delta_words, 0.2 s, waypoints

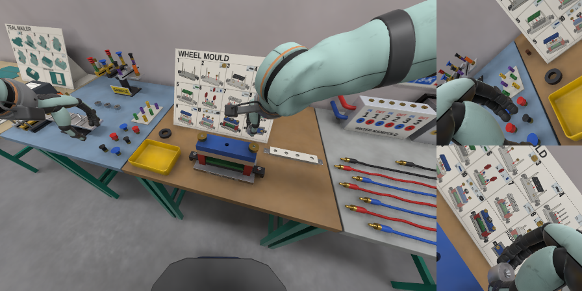R 91 271 289, 0 100 0, 7 0 100, 19, tips 13 23 105, 20 54 106, 5 56 105. L -325 250 263, 0 100 1, -1 1 -100, 37, tips 13 -15 104, 20 -64 106, 6 -64 105. Base. Head 1 39. Camera 1304, 0 77 64, 100 0 0

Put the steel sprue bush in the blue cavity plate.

R left 46 down 7 near 4 cw 1 close 15t501512497i499493498m500495498 L left 1 tipaway 0 close 1t500500500i501499500 B500500500 E501500
